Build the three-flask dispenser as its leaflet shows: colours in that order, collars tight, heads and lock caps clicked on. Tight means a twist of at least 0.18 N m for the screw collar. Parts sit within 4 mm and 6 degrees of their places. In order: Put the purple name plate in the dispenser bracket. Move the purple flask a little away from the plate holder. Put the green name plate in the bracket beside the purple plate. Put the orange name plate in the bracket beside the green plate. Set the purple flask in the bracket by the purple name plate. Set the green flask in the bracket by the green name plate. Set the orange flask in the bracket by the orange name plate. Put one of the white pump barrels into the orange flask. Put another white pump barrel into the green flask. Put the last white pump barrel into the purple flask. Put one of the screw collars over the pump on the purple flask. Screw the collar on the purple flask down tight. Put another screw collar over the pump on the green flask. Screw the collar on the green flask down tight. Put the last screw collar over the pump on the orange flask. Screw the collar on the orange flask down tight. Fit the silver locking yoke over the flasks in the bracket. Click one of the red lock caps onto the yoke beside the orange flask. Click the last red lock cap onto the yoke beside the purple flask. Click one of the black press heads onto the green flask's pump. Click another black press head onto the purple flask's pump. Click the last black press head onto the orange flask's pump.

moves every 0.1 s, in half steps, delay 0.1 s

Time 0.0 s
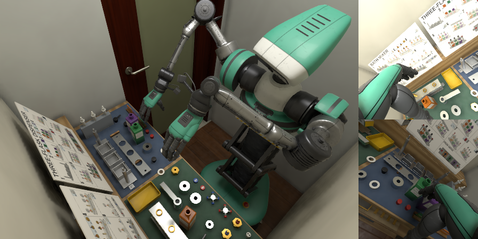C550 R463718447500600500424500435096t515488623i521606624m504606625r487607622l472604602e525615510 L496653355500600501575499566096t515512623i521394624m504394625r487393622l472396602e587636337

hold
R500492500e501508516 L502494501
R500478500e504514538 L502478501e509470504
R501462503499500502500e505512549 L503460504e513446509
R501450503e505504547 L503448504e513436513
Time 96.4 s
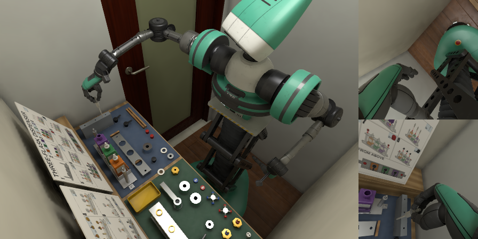C550 R397685437498600500404498473003t515536624i524554625m506553625r490542556l478541551e468643516 L600755392475556579436429530096t515512623i521394624m504394625r487393622l472396602e658683414

R514474401499480504500
R515474403499482504500
R513476409499486504500
R511482425499490504500
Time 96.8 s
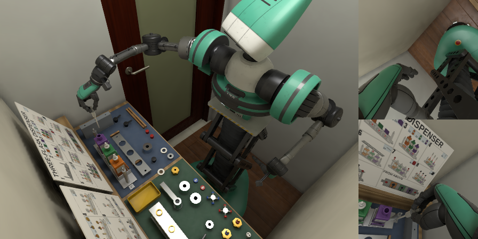C550 R399679416495600498408495461003t515536624i524554625m506553625r490542556l478541551e461654501 L600755392475556579436429530096t515512623i521394624m504394625r487393622l472396602e658683414

R509488448499494502500
R505494474
hold
hold
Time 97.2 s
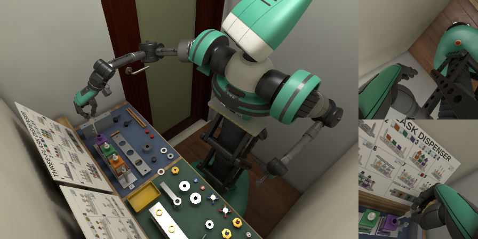C550 R400678409494600498409494459003t515536624i524554625m506553625r490542556l478541551e459656495 L600755392475556579436429530096t515512623i521394624m504394625r487393622l472396602e658683414

hold
hold
R499508497501500498500
R499516497502498494500t500509497i498495498m500494497r499501499
R498526499502498494500
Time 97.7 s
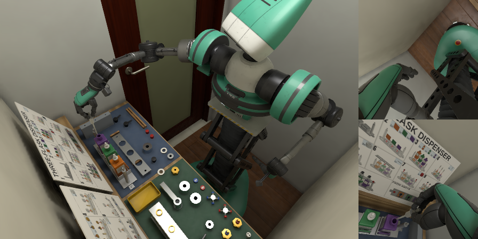C550 R400679409496600499409496458003t515536624i524554625m506553625r490542556l478541551e459657494 L600755392475556579436429530096t515512623i521394624m504394625r487393622l472396602e658683414

R498536499501500496500
R500554500
R500570500
R500572500
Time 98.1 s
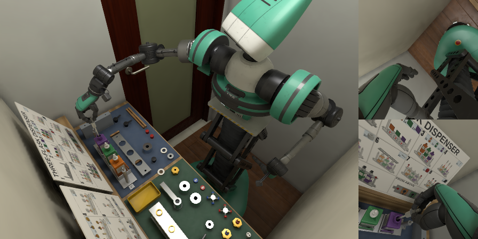C550 R400688409498600499409498458003t515535624i523554625m506553625r490543556l478542551e460659495 L600755392475556579436429530096t515512623i521394624m504394625r487393622l472396602e658683414

R500564500
R500546500
R500530500
R502524501
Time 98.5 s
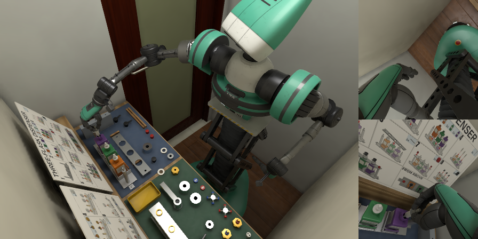C550 R400701409498600500409498458003t515535624i523554625m506553625r490543556l478542551e461662496 L600755392475556579436429530096t515512623i521394624m504394625r487393622l472396602e658683414

R502526501
R500530500
R501534498e500502500
R500530500
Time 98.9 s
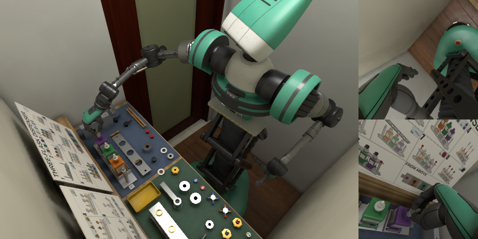C550 R400707409498600499409498458003t515535624i523554625m506553625r490543556l478542551e461663496 L600755392475556579436429530096t515512623i521394624m504394625r487393622l472396602e658683414

R500518500
R500508500
hold
hold
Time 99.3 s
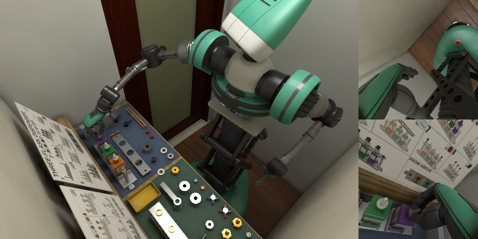C550 R400710409498600499409498458003t515535624i523554625m506553625r490543556l478542551e462663497 L600755392475556579436429530096t515512623i521394624m504394625r487393622l472396602e658683414

hold
Rt499505499i500498499m500497499
Rt500501500i500501500m500500501
Rt500499500m500501500
Rt500498500i500502500m500502500
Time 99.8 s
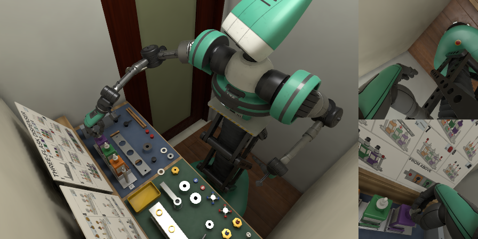C550 R400710409498600499409498458005t515534625i524555625m506553626r490543556l478542551e462663497 L600755392475556579436429530096t515512623i521394624m504394625r487393622l472396602e658683414

R500500500t500498500i500502500m500503500
R500494500t500497500i500503500m500503500
R500476500t500494500i500508500m500512500r500499504l501498502
R504456500t500500499i500503500m500506500l501497503
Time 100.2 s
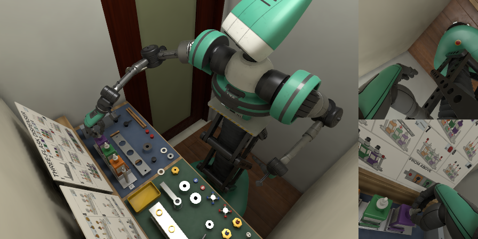C550 R400710409498600500409498458011t515532625i524558625m506556625r490543556l478542551e461663497 L600755392475556579436429530096t515512623i521394624m504394625r487393622l472396602e658683414

R522452498501498498500t500496500i500506500m500508500r500498507l500498505
R547462494501494498500t500492500i500510500m500509500
R575486494500490500500t500488500i500513500m500512500r500500504l500500502
R597510492500486500500r500500502l501500502
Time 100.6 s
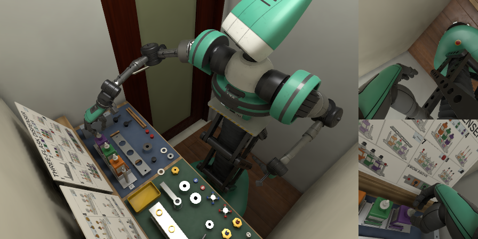C550 R407701408498600499410498456028t515525624i524568625m506568625r490541563l478539556e462660500 L600755392475556579436429530096t515512623i521394624m504394625r487393622l472396602e658683414

R606526491501484498500r500500502
R606532491501482498500l501500502
R604538490501480498500r500500502
R602540489501480498500l500500502
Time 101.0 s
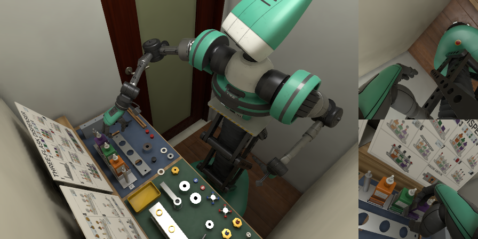C550 R429706406498600499417498445042t515518624i524575625m506575625r490541565l479539558e464659505 L600755392475556579436429530096t515512623i521394624m504394625r487393622l472396602e658683414

R600542490501480498500
R600542490501480498500
R600544490501478498500r500499500
R600546490501480498500
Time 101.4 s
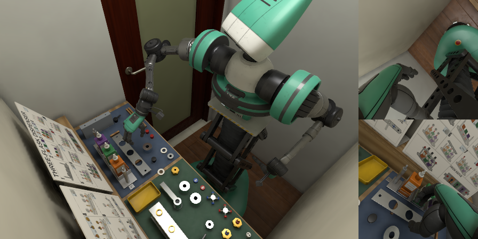C550 R451715403499600499426499433042t515518624i524575625m506575625r490541566l478539560e466663506 L600755392475556579436429530096t515512623i521394624m504394625r487393622l472396602e658683414

R597548492501482498500
R595548491501482498500e508536486
R591552491501484498500e509540482
R585552491500486500500
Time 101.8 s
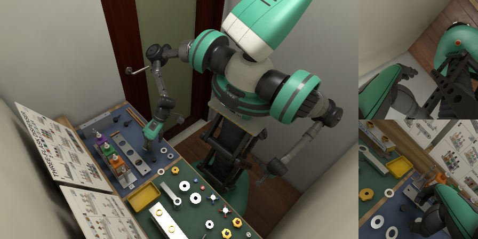C550 R472726401500600500436500423042t515518624i524575625m506575625r490540566l478539560e468671503 L600755392475556579436429530096t515512623i521394624m504394625r487393622l472396602e658683414

R564546494500490500500
R542536497500494500500
R520522499
hold
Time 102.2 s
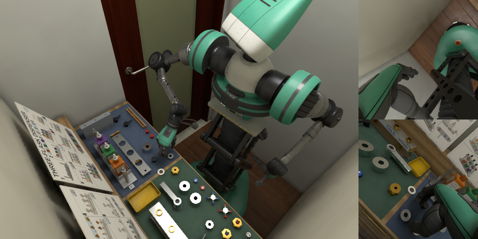C550 R485735400499600500441500419042t515518624i524575625m506575625r490540566l478539560e471678501 L601755392475556579436429530096t515512623i521394624m504394625r487393622l472396602e658683414

hold
hold
hold
R500514500
R500530500
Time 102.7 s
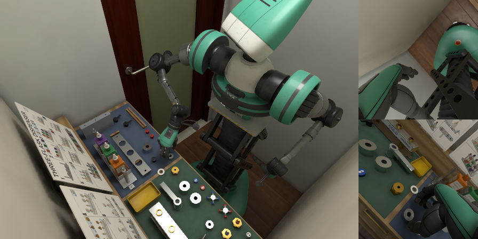C550 R485736400499600500441499419042t515518624i524575625m506575625r490540566l478539560e471678501 L600755392475556579436429530096t515512623i521394624m504394625r487393622l472396602e658683414

R500538500
R500538500t500503500i500498500m500497500
R499534502t500505500i500496500m500495500
R499528502i500496500m500495500
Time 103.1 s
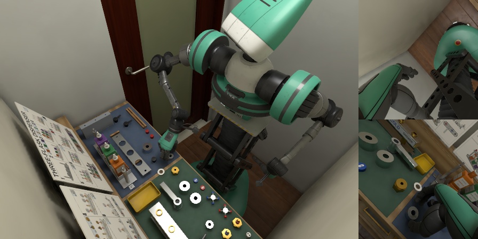C550 R485744400500600500441500419040t515519624i524574625m506574625r490540566l478539560e473681501 L600755392475556579436429530096t515512623i521394624m504394625r487393622l472396602e658683414

R500516500t500504500i500496500m500495500
Rt500504500i500496500m500495500
Ri500496500m500495500
Rt500504500i500496500m500495500
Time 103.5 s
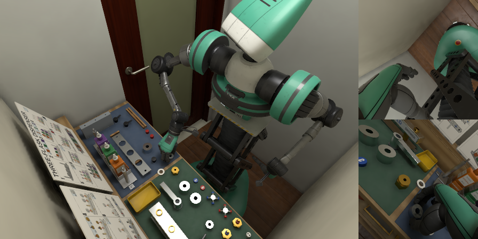C550 R485747400499600500441500419029t515524624i524569625m506567625r490540566l478539560e473682501 L600755392475556579436429530096t515512623i521394624m504394625r487393622l472396602e658683414

Rt500499500i500496500m500499500
Ri500495500
Rt500507499i500498500m500496499
Rt502519496i499495498m500492497r500500497l501501498
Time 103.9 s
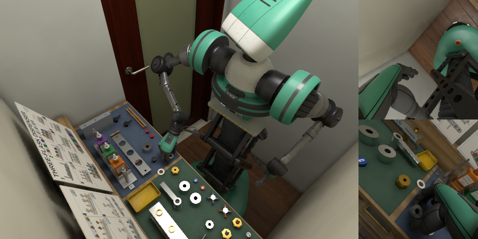C550 R485747400499600500441500419028t515523625i524565626m506566626r490540566l478539560e473682501 L600755392475556579436429530096t515512623i521394624m504394625r487393622l472396602e658683414

R497496501t502518496i499496498
R489478502i499494498m500492497r500500497l501501497
R474458501t501518495i499492498m499490496r500500497l501500497
R452446503t501519494i498491498r500500497
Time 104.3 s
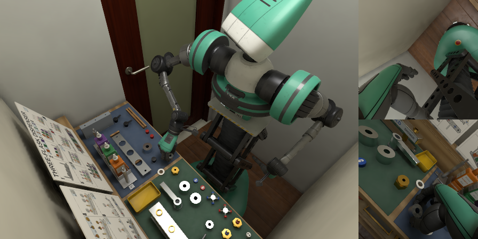C550 R482742400499600500441500419024t516527624i524566625m506565625r490540563l479540557e472679502 L600755392475556579436429530096t515512623i521394624m504394625r487393622l472396602e658683414

R430438506t501520494m499489496r500500497l500500498
R418438508i498490497r500500497l500500498
R414440508t501520494l500500498
R412440507t501521493m500489495r500501497l500501498
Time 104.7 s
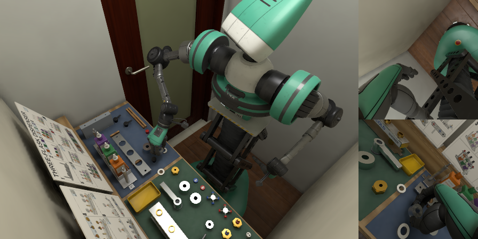C550 R468731402500600500441500419024t516527624i523566625m506565625r490540560l479540554e467667506 L600755392475556579436429530096t515512623i521394624m504394625r487393622l472396602e658683414

R412440507i499489497l500501498
R412442507
R411444509
R409446509r500501499l500501499
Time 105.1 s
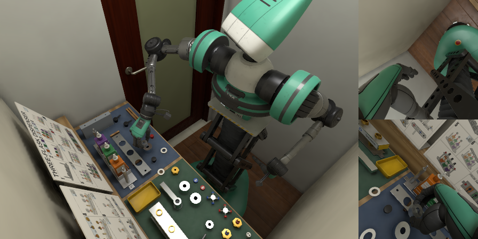C550 R449718403500600500441500419023t516527624i524566625m506564625r490541557l478541552e466658509 L600755392475556579436429530096t515512623i521394624m504394625r487393622l472396602e658683414

R407448508t500522493m500488496
R407450508t501524492i498488496m500488495r500502499
R407450508t501526491i498487496m500486494
R405454507e488494481
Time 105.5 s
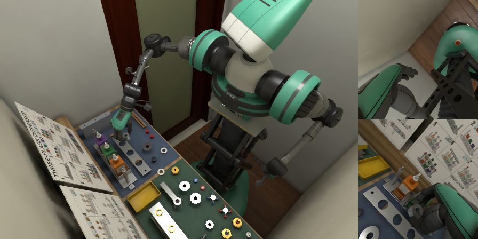C550 R426706406500600500441500419023t515527624i524566625m506565625r490542556l478542551e464655507 L600755392475556579436429530096t515512623i521394624m504394625r487393622l472396602e658683414

R405458507
R403466508
R409480509
R431502506
